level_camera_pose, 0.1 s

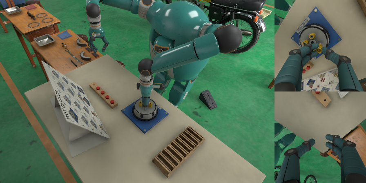R -220 653 971, 0 100 1, -100 0 6, 28, tips 0 -23 146, 12 22 147, -12 22 147. L 50 715 610, 3 100 7, -8 7 -99, 6, tips 0 11 145, 12 -12 146, -12 -13 146. Base. Camera 848, 1 72 69, 100 -1 0
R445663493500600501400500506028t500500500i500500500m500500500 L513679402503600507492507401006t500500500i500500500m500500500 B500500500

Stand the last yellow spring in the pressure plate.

Rt500499500i500501500 L512682403504600507492507401000t500488494i500509496m500510496
